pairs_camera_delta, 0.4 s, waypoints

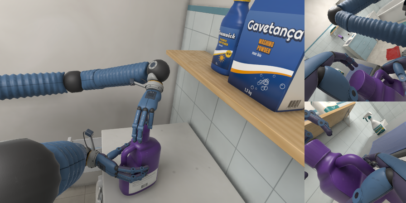R -58 208 702, 88 -15 46, 46 52 -72, 116, tips 15 -27 139, 23 111 142, 6 111 142, -10 111 138. L -37 108 639, -13 96 24, 17 -21 96, 100, tips 15 18 142, 24 -97 143, 6 -97 142, -9 -31 70. Camera 675, 8 -87 -48

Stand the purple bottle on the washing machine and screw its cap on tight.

R: position x=-1 y=+1 z=-2 thumb thumb_x=+0 thumb_y=+1 thumb_z=+0 index index_x=+1 index_y=-1 index_z=+0 middle middle_x=-1 middle_y=+0 middle_z=+0 ring ring_x=+0 ring_y=+0 ring_z=+0 | L: position x=+0 y=-3 z=-1 rotation rx=+0.0 ry=+0.0 rz=+0.0 grip=-3 thumb thumb_x=+0 thumb_y=-3 thumb_z=+0 index index_x=+0 index_y=+0 index_z=+0 middle middle_x=+0 middle_y=+0 middle_z=+0 ring ring_x=+0 ring_y=+0 ring_z=+0
